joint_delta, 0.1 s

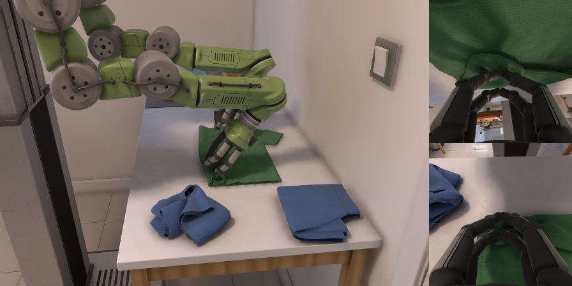R joints -11 7 70 4 113 165 28, 405 -101 822, -62 0 -79, 1 100 0, 0, tips 18 -3 146, 18 6 147, -18 5 146, -18 -10 146. L joints -9 13 65 8 122 153 -152, 459 112 829, -51 -3 -86, -10 -99 10, 0, tips 19 9 143, 18 -7 143, -18 -5 142, -18 5 142. Torso joints 688. Base. Camera 308 -978 1336, 10 89 -45, 99 -12 -1

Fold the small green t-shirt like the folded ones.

R502525490472505494503500t500529480i500458468m500460470r500541471 L498571435462492501449500t499478487i500532479m500529481r500471481 T493 B500500500
